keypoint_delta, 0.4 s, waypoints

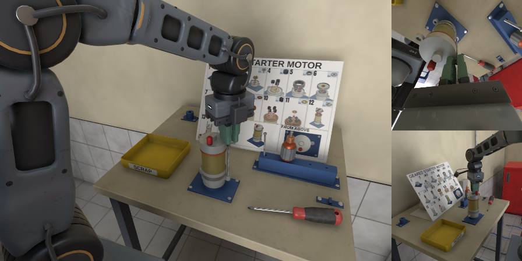R 62 303 475, 0 100 0, 91 0 41, 8. Base. Camera 471, -3 51 86, 100 6 0

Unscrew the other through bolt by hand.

R500500500520500492476500509 B500500500
